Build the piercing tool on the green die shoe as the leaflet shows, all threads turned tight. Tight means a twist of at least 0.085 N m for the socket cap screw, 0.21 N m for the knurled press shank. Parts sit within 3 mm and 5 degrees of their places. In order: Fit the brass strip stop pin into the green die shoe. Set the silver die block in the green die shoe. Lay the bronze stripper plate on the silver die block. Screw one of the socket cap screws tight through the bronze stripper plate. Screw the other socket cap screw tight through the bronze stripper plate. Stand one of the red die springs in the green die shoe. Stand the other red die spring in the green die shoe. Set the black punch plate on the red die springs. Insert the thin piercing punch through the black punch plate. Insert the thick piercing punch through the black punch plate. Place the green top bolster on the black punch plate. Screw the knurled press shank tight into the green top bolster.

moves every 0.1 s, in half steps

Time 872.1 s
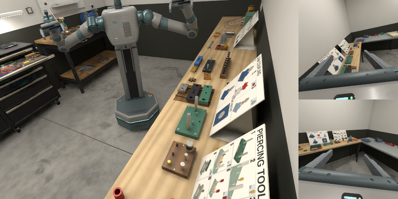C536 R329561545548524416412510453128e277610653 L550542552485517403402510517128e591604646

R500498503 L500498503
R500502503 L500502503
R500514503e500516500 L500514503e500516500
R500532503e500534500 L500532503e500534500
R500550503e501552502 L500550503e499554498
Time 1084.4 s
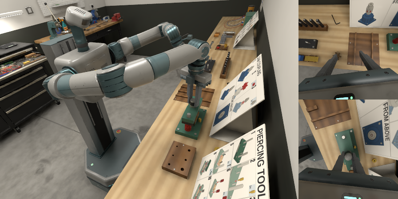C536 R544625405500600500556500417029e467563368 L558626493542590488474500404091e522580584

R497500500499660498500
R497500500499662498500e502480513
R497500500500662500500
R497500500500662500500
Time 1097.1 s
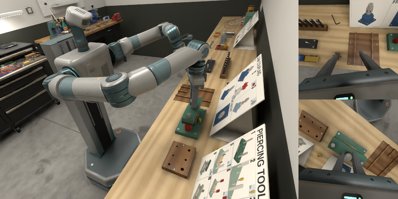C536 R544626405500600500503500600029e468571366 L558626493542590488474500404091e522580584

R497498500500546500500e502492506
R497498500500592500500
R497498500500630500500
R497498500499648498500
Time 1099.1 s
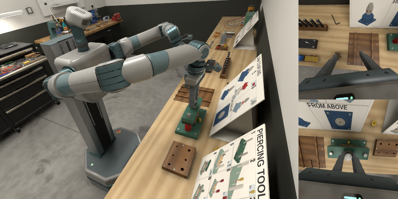C536 R544626405500600500438500421029e466559369 L558626493542590488474500404091e522580584

R497498500500660500500
R497498500500662500500
R497498500500662500500
R497498500500662500500e500470523
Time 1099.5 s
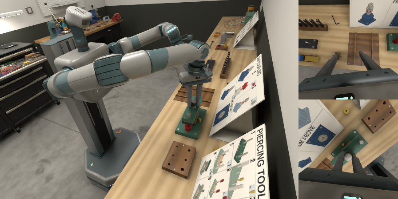C536 R544626405500600500400500493029e465555370 L558626493542590488474500404091e522580584

R497498500500660500500
R497498500500654500500
R497498500500614500500
R497498500500570500500
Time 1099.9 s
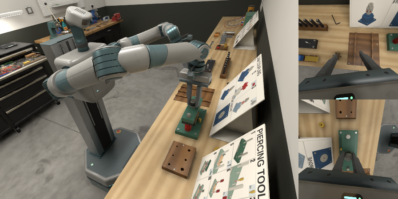C536 R544626405500600500421500562029e464550373 L558626493542590488474500404091e522580584

hold
hold
hold
hold
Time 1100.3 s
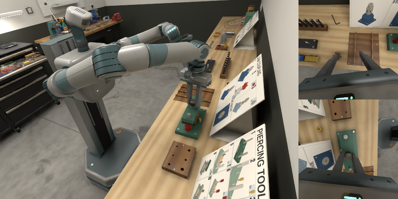C536 R544626405500600500427500568029e464549374 L558626493542590488474500404091e522580584

R497496500500500500510
R497496500500500500507
hold
hold
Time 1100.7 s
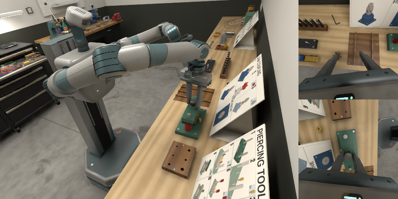C536 R544626405500600500427500568036e464549374 L559626494542590488474500404091e522580584

R496498498500492500500
R496498498500452500500
R496498498500408500500
R497500500500370500500
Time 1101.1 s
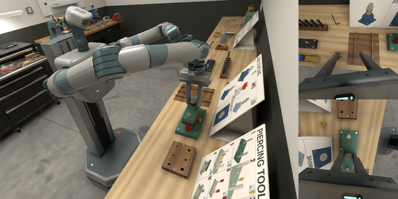C536 R544626405500600500412500547036e464550373 L558626493542590488474500404091e522580584

R497500500500350500500
R497500500500344500500
R497498500500340500500
R496498498500340500500
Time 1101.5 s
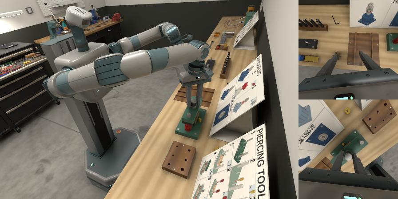C536 R544626405500600500405500469036e465555370 L559626493542590488474500404091e522580584

R497498500500340500500
R496498498500340500500
R497498500500340500500
R497498500500338500500e509524498
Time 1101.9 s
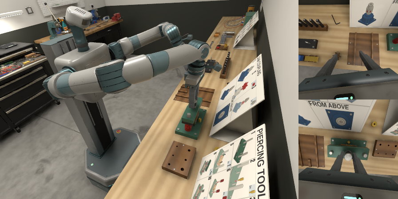C536 R544626405500600500459500409036e466559369 L558626493542590488474500404091e522580584

R497498500500338500500
R497498500500338500500
R497498500500340500500
R497500500500340500500
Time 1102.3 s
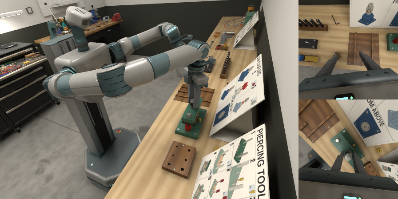C536 R544626405500600500540500408036e467563368 L558626493542590488474500404091e522580584

R497498500500340500500
R496498498500340500500
R497498500500340500500
R496500498498338501500
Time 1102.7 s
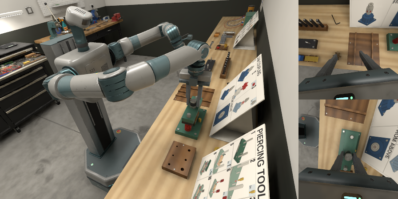C536 R544626405500600500595500468036e467566367 L558626493542590488474500404091e522580584

R497498500498338501500
R497498500498338501500e506514505
R497498500501340502500
R496498498501340502500
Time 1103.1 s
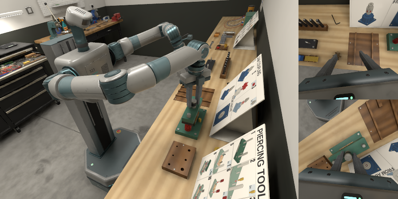C536 R544626405500600499587500549036e468568367 L558626493542590488474500404091e522580584

R496498498501340502500
R497498500500340500500
R497498500500346500500
R497498500500386500500
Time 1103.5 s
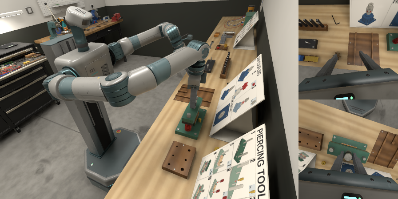C536 R544626405500600500524500597036e468571366 L558626493542590488474500404091e522580584

R497498500500430500500
hold
R497498500500488500464
hold
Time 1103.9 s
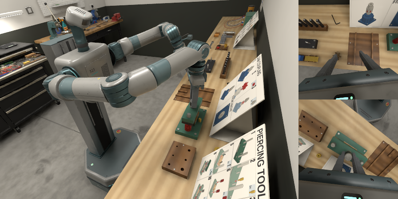C536 R544626405500600500503500600029e468571366 L558626493542590488474500404091e522580584

R497498500
hold
R497498500500508500500
R497498500499546498500
R497498500499592498500
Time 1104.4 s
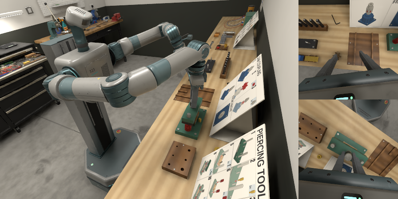C536 R544626405500600500512500599029e468571366 L558626493542590488474500404091e522580584

R497498500499630498500e499486506
R497498500499650498500
R497498500499658498500
R497498500499660498500
